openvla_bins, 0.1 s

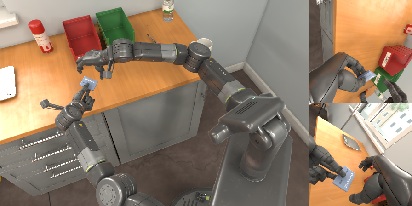R -265 -125 1020, -26 43 86, -94 -34 -11, 74, tips 15 2 125, 24 91 125, 6 91 125, -10 40 64, -21 38 57. L -286 -67 1027, 27 -82 50, 26 -44 -86, 4, tips 15 -37 124, 24 -56 126, 6 -56 125, -10 -41 58, -22 -41 52. Camera 902, -3 -59 -81

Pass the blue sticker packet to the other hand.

128 125 128 128 128 128 198 128 128 128 128 128 128 128 128 128 128 128 129 128 128 128 128 128 128 128 128 128 0 128 128 128 128 128 128 128 128 128 128 128 128 128 128 128
